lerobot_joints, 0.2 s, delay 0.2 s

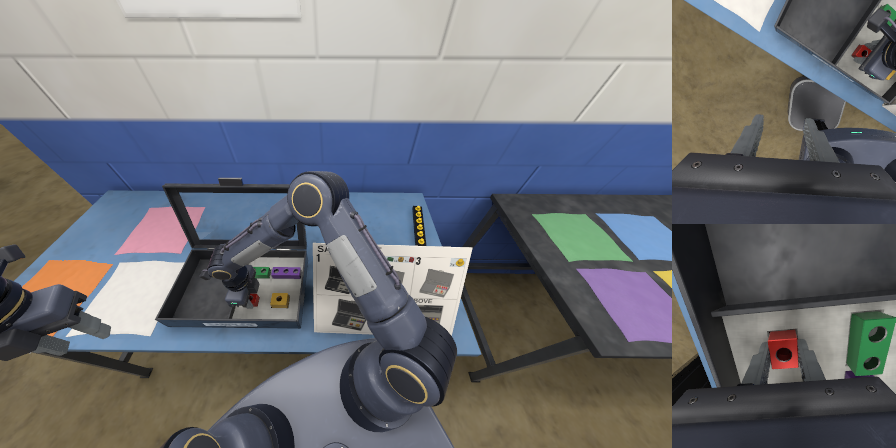R joints -25 65 18 88 -44 50 4, 422 100 47, 0 1 -100, 91 -42 -1, 32. L joints 16 -9 10 107 -18 81 -3, 316 323 332, 0 0 -100, 1 -100 0, 50. Torso joints 587. Base. Head -24 49. Camera 44 -30 748, 60 -27 -75, -41 -91 0
{"right_j1.pos": -24.9, "right_j2.pos": 64.6, "right_j3.pos": 17.9, "right_j4.pos": 87.9, "right_j5.pos": -43.6, "right_j6.pos": 50.2, "right_j7.pos": 4.5, "right_grip.pos": 29, "left_j1.pos": 16.3, "left_j2.pos": -9.5, "left_j3.pos": 9.7, "left_j4.pos": 106.8, "left_j5.pos": -18.5, "left_j6.pos": 80.6, "left_j7.pos": -3.4, "left_grip.pos": 45, "t1.pos": 587.0, "forward.pos": 0.0, "left.pos": 0.0, "turn_left.pos": 0.0, "pan.pos": -24.1, "tilt.pos": 48.8}

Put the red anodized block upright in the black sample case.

{"right_j1.pos": -25.0, "right_j2.pos": 64.6, "right_j3.pos": 17.9, "right_j4.pos": 88.2, "right_j5.pos": -43.6, "right_j6.pos": 50.0, "right_j7.pos": 4.6, "right_grip.pos": 42, "left_j1.pos": 16.3, "left_j2.pos": -9.5, "left_j3.pos": 9.7, "left_j4.pos": 106.8, "left_j5.pos": -18.5, "left_j6.pos": 80.6, "left_j7.pos": -3.4, "left_grip.pos": 45, "t1.pos": 587.0, "forward.pos": 0.0, "left.pos": -0.3, "turn_left.pos": 0.0, "pan.pos": -24.1, "tilt.pos": 48.8}
